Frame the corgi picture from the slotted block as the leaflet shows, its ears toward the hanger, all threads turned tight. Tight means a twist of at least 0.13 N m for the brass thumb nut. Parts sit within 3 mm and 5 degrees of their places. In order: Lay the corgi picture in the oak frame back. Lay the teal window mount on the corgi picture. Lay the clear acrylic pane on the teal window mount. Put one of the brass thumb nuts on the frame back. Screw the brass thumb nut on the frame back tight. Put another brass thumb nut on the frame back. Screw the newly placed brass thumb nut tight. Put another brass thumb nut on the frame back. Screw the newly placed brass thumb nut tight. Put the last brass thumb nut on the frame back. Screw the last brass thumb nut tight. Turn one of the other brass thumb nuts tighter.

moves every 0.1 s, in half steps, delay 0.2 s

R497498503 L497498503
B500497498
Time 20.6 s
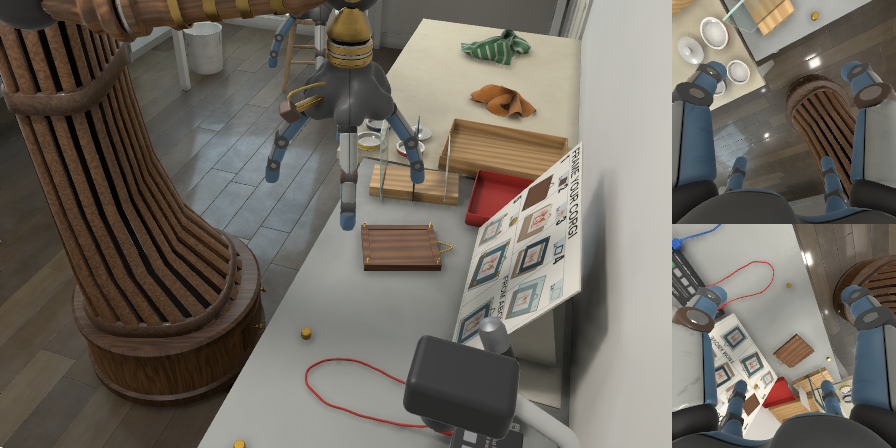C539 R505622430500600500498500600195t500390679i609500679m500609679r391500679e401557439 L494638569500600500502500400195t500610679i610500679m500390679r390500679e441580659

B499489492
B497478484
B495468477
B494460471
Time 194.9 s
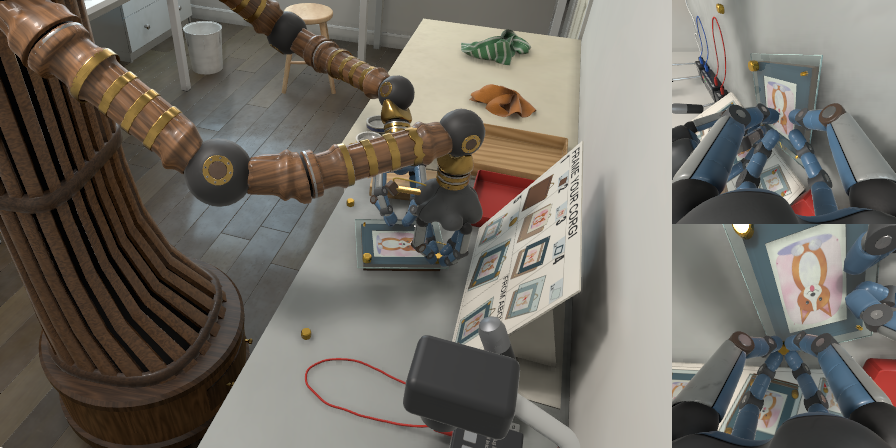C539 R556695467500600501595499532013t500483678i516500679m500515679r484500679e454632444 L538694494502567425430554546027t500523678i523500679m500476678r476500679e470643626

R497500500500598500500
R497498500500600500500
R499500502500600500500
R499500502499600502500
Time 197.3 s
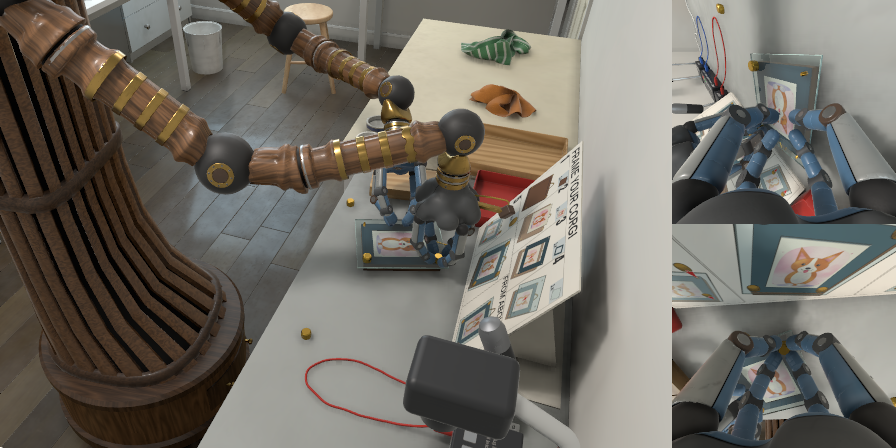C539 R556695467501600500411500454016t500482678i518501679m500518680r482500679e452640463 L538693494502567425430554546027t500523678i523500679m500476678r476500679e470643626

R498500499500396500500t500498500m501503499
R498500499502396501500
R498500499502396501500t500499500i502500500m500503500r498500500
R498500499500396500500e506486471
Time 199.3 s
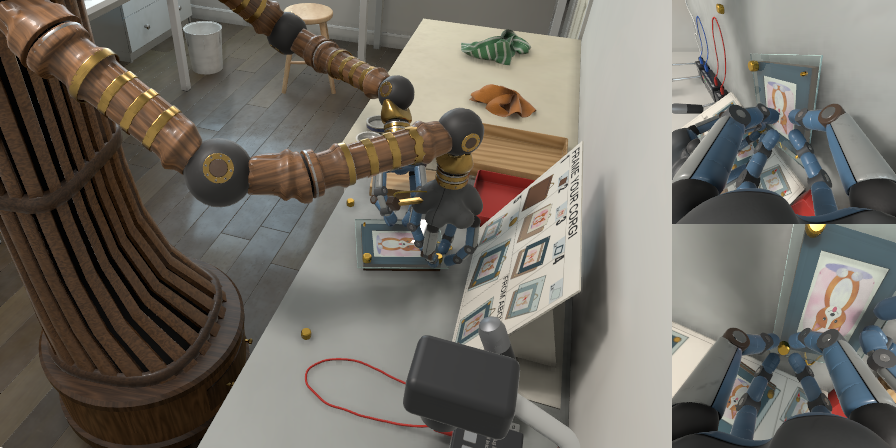C539 R556695467500600500537500593026t500478678i523500678m500523679r477500679e455627439 L538693494502567425430554546027t500523679i523500679m500476678r476500679e470643626

R500498500501402498500e507476485
R498500499500402500500
R498500499500414500500e511472486
R497498500500450500500
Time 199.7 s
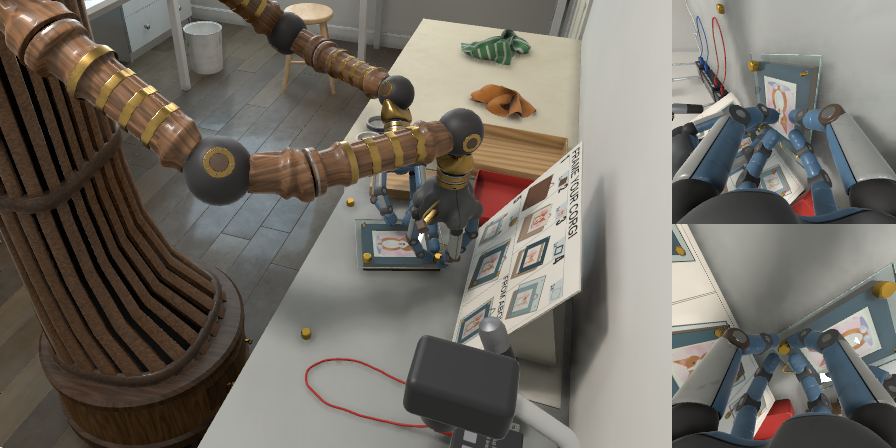C539 R556695467500600500473500596026t500478678i523500678m500523679r477500679e456625436 L538693494502567425430554546027t500523679i523500679m500476678r476500679e470643626

R500498500 Lt500509503
hold
hold
hold
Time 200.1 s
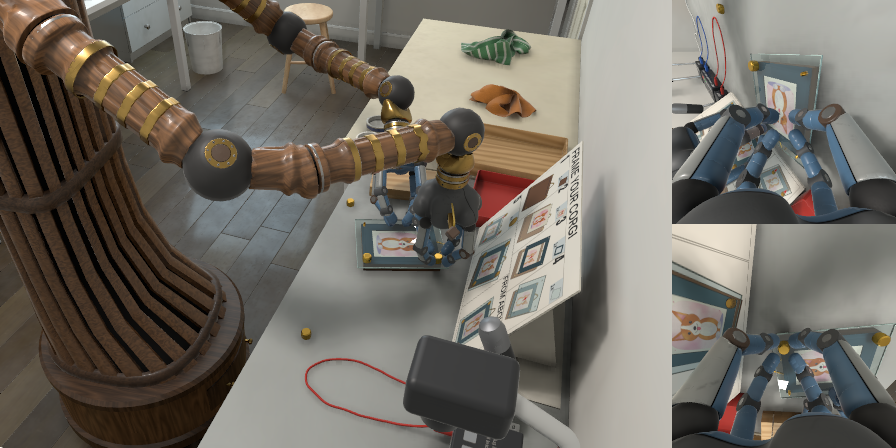C539 R556695467500600500436500577026t500478678i523500678m500523679r477500679e457621434 L538693494502567425430554546027t500523679i523500679m500476678r476500679e470643626

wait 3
R499502502t500503500i497500500m500496500r504500500
R499504502500502500500t500504500i496500500m500495500r505500500
R498502499500504500500t500504500i496500500m500495500r505500500 Lt500508504
R498500499500506500500t500504500i495500500m500495500r505500500
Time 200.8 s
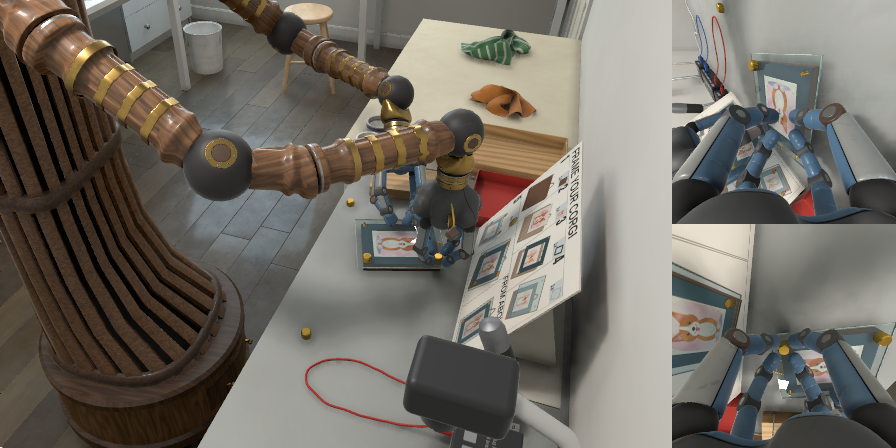C539 R556696467500600500437500578021t500480678i521500679m500521679r480500679e457621434 L538693494502567425430554546027t500523678i523500679m500476678r476500679e469643626

R498500499500512500500t500504500i495500500m500495500r505500500
R499500502500526500500t500499500i499500500m500495500r506500500
R499500502500556500500t500502498i496500497m500495497r505500497
R498502499500584500500t500508495i488500493m499489493r511499493
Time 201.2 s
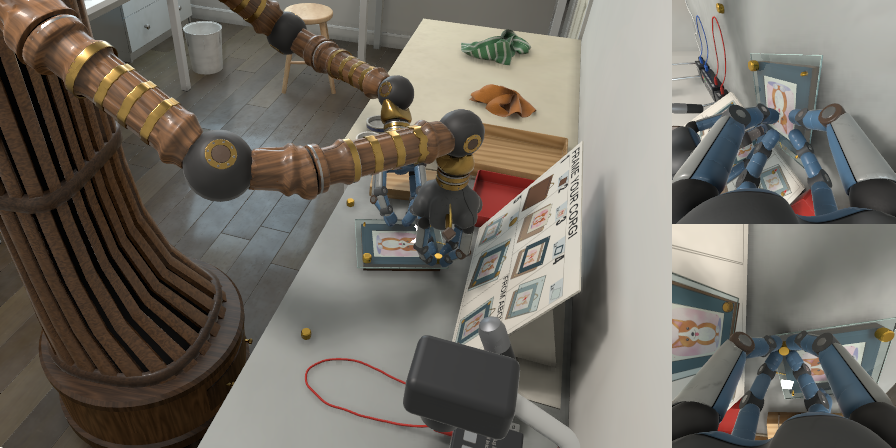C539 R556696467500600500446500584015t500482679i518500680m501517680r484500680e456622434 L538693494502567425430554546027t500523679i523500679m500476678r476500679e469643626

R498502499500598500500t500513493i481501489m499483489r517499488e500512516
R498500499500600500500t500513493i480501489m499482489r519499488
R497500500500600500500
R497498500500600500500i482501490 Lt500508503
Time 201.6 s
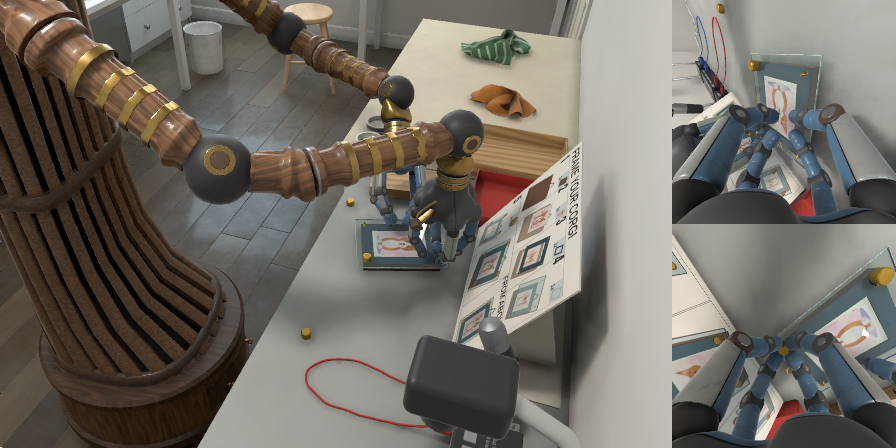C539 R556696467500600500512500599012t500483678i516500678m501515678r485500678e455626437 L538693494502567425430554546027t500523679i523500679m500476678r476500679e470643626

R499498502500600500500 L494518498
R499500502500598500500e502508520
R497498500500598500500
R497498500502600501500 Lr479512506
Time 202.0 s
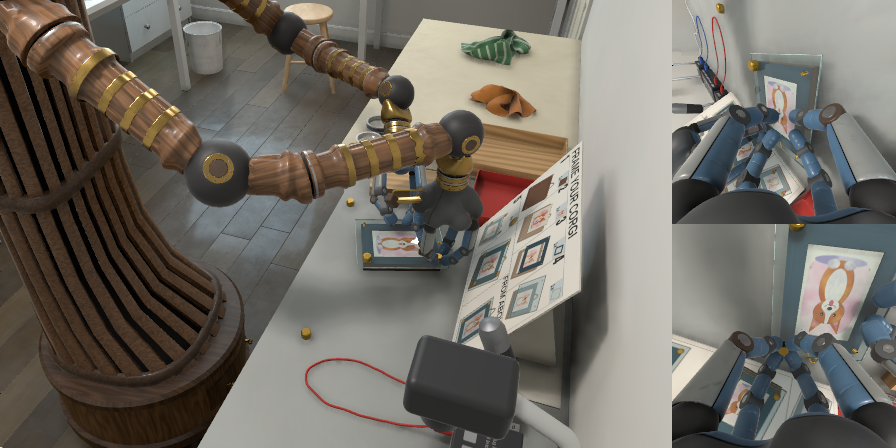C539 R556696467501600500571499570012t500483678i516500678m500515678r485500678e455629440 L538693494502567426430554546027t500523678i523500679m500476678r476500679e470643626

R499498502502600501500
R499498502500600500500
R497498503500598500500e504508521
R497498503500598500500
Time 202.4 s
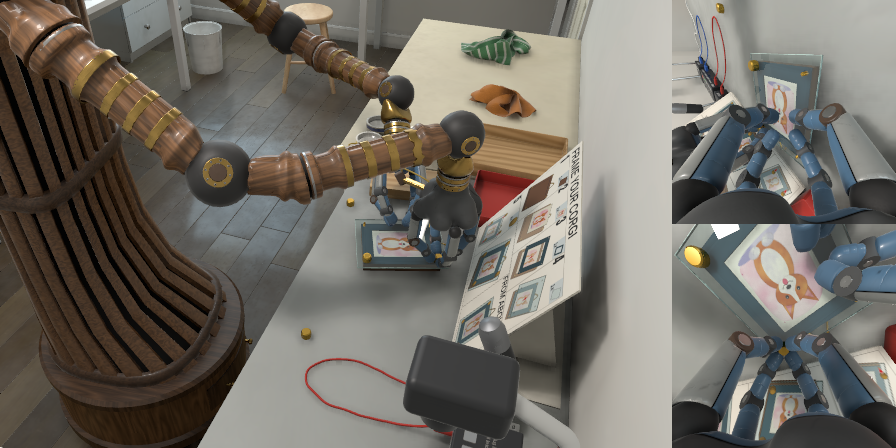C539 R556696467500600501600500503012t500483678i516500678m500515678r485500678e454632444 L538693494502567426430554546027t500523678i523500679m500476678r476500679e469643626

R499498502500600500500
R499498502500600500500
R497498503500598500500
R499498504500598500500i482500489r519497489e504504521 Lr479511506
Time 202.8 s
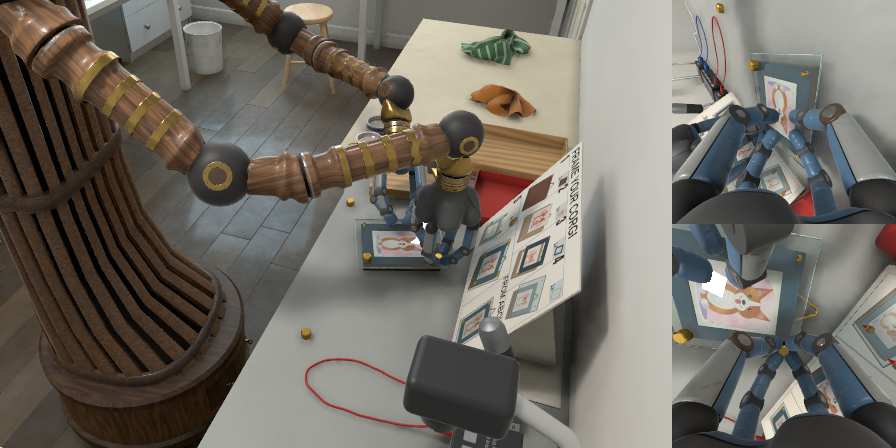C539 R556696466500600500574500433012t500484678i516500678m500515678r485501678e453635449 L538693494502567426430554546027t500523678i523500679m500476678r476500679e469643626

R500498503500600500500
R500498503500596500500
R499498502500580500500
R500498503500562500500
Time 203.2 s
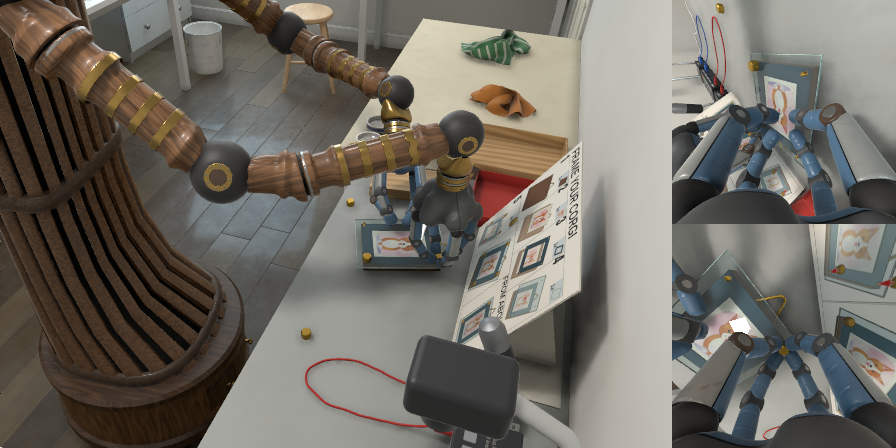C539 R556696467500600500509500400012t500484678i516500678m501515678r485500678e453637453 L538693494502567426430554546027t500523678i523500679m500476678r476500679e469643626

R500498503500554500500
R500498503498552499500
R500498503498552499500
R500498503500552500500i481503489m496482489r518495489e505496507
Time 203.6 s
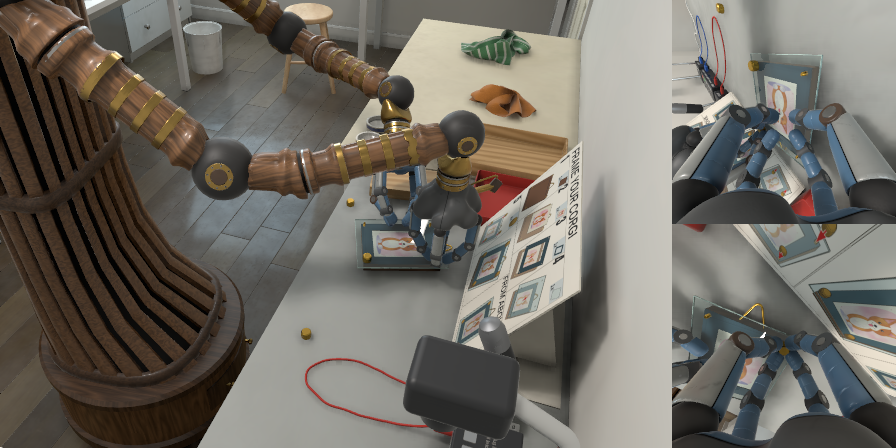C539 R556696467500600500457500410012t500484678i517498678m502515678r485502678e453639458 L538693494502567426430554546027t500523678i523500679m500476678r476500679e469643626

R502498501500552500500
R500498500500552500500i481505489m494482489r518492489
R500498500501552498500
R500498500501552498500i482507489m493482489r518491489
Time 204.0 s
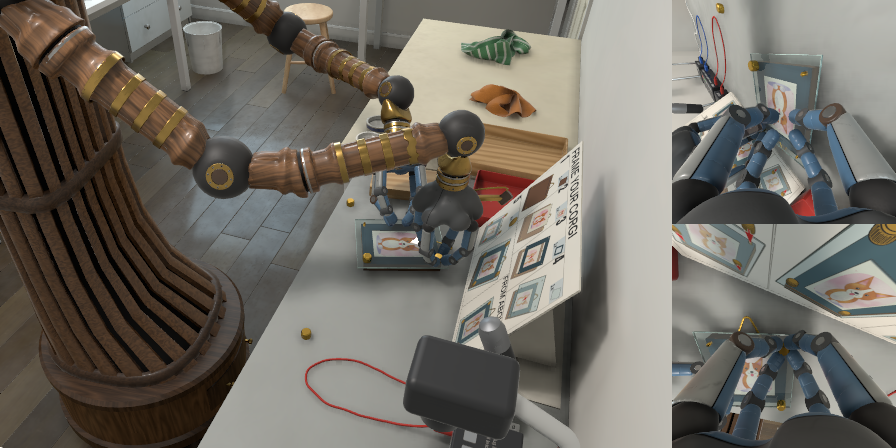C539 R556696467500600500425500433012t500484678i516497678m503515678r485503678e453639460 L538693494502567426430554546027t500523678i523500679m500476678r476500679e470643626

R500498500500552500500
R500498500500550500500
R500498500498530499500i482508489m492483489r518490489 Lt500507504
R499498502498510499500
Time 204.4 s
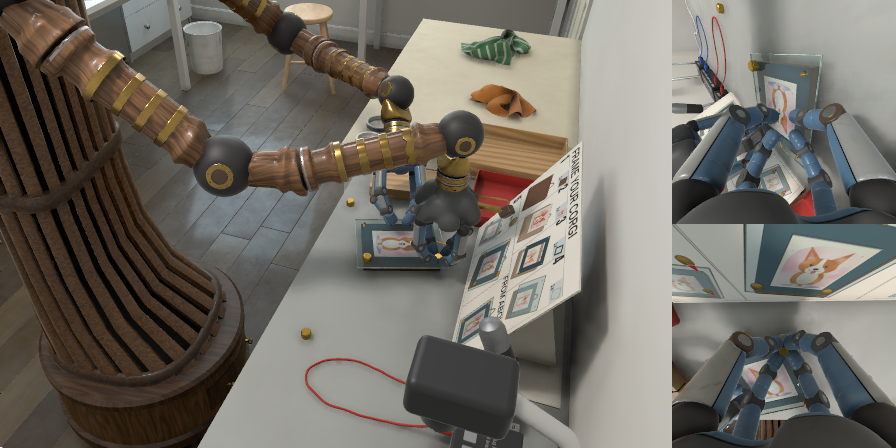C539 R556696467500600501406500467012t500484678i516496678m504515678r485503678e452640463 L538693494502567425430554546027t500523678i523500679m500476678r476500679e470643626

Ri482511490m490483490r518487489
hold
Rt500509496i487504493m492487493r514496492 Lt500508503
Rt500503499i495503498m497495498r505497498
Rt500499500i501500500m500501500r499500500
Rr499499500
Rt500498499i502501499m499501499r498499499
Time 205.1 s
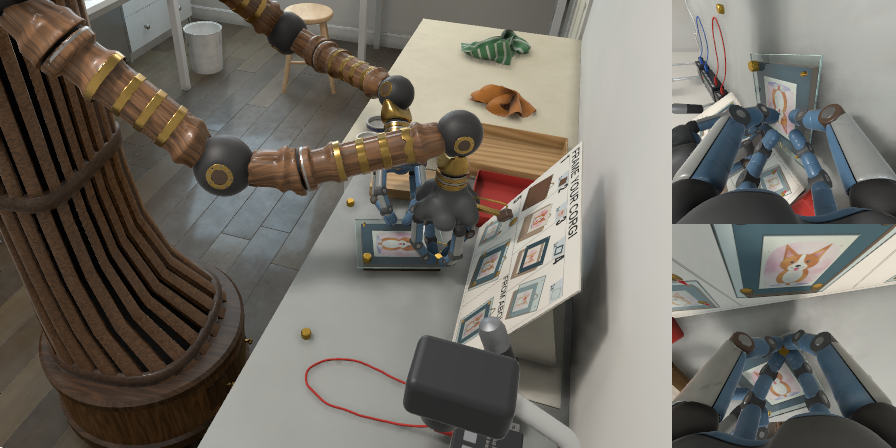C539 R556696467501600500404501471014t500483679i517496679m505516679r484504679e452641463 L538693494502567425430554546027t500523679i523500679m500476678r476500679e470643626

Rt500498499i502501499m499502499r498499499 Lt500508503
Rt500497500i503501500m499503500r496499500
Rt500498500m499503499r497500500
Ri502501500m499503500r497499500
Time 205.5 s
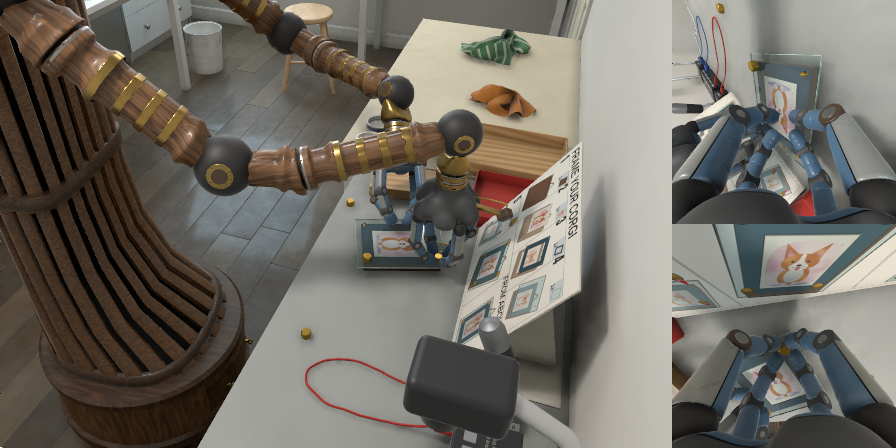C539 R556696467501600500404501471018t500481678i519496678m505518678r482503678e452641463 L538693494502567425430554546027t500523679i523500679m500476678r476500679e470643626

Rt500499500i502502500m498502500r497498500
Rt500499501i501503500m497502501r498498501
Rt500499501i501502501r498498501
Rt500499501m498501501
